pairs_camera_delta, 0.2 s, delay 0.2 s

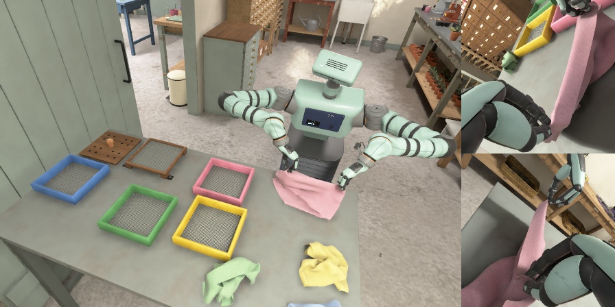R 240 61 1120, -6 80 60, 75 43 -49, 0, tips 13 34 103, 19 45 105, 3 47 105. L 439 128 1047, -6 80 60, 87 -25 42, 0, tips 13 -37 102, 18 -47 105, 3 -45 104. Base. Camera 858, 4 -77 -63

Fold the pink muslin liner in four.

R: position x=-11 y=-22 z=-62 rotation rx=-3.9 ry=+3.6 rz=+4.0 thumb thumb_x=+1 thumb_y=+8 thumb_z=-3 index index_x=-1 index_y=-7 index_z=-3 middle middle_x=+1 middle_y=-5 middle_z=-2 | L: position x=-4 y=-31 z=-51 rotation rx=-3.9 ry=-0.8 rz=+0.6 thumb thumb_x=+1 thumb_y=-7 thumb_z=-3 index index_x=-1 index_y=+8 index_z=-3 middle middle_x=+0 middle_y=+0 middle_z=+0 | base forward=+0 left=+0 turn_left=+0.0
